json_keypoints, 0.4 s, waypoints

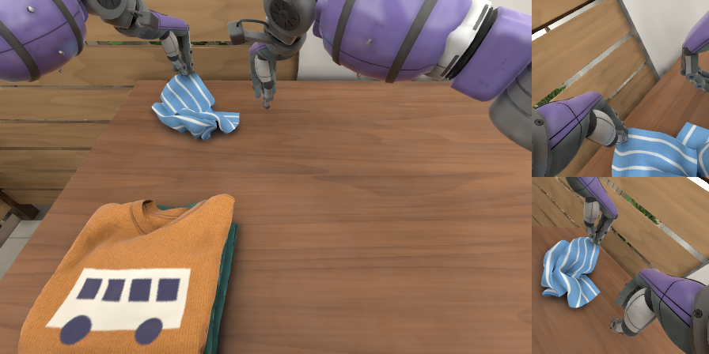R 674 4 72, 0 0 -100, 96 29 0, 26, tips 15 27 124, 21 67 125, 4 67 125, -13 68 122. L 758 178 89, 16 -7 -98, -91 38 -18, 0, tips 16 -43 125, 21 -51 126, 4 -49 127, -13 -47 122. Base. Head 0 49. Camera 209 0 349, 66 0 -75, 0 -100 0
{"right": {"points": [674.1, 4.1, 191.8, 651.9, -2.4, 71.8, 695.7, 10.9, 71.7], "thumb": [14.8, 26.5, 124.4], "index": [20.8, 67.3, 125.4], "middle": [3.9, 67.2, 125.4], "ring": [-12.6, 67.7, 121.6]}, "left": {"points": [738.7, 186.5, 207.4, 749.0, 181.9, 87.5, 767.1, 174.3, 91.0], "thumb": [15.9, -42.9, 124.7], "index": [21.4, -51.4, 125.9], "middle": [4.2, -48.7, 126.6], "ring": [-12.7, -46.9, 121.8]}, "base": [0.0, 0.0, 0.000], "head": [-0.001, 0.851]}

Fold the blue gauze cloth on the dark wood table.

{"right": {"points": [687.7, 42.6, 179.8, 666.3, 35.6, 59.7, 709.9, 49.5, 59.9], "thumb": [14.7, 26.4, 124.7], "index": [20.8, 66.9, 125.6], "middle": [3.9, 67.4, 125.0], "ring": [-12.6, 67.5, 121.6]}, "left": {"points": [738.4, 191.4, 207.7, 748.6, 186.9, 87.8, 766.8, 179.4, 91.3], "thumb": [16.8, -57.2, 119.3], "index": [20.3, -42.9, 122.7], "middle": [4.3, -42.9, 123.8], "ring": [-12.7, -47.1, 121.7]}}
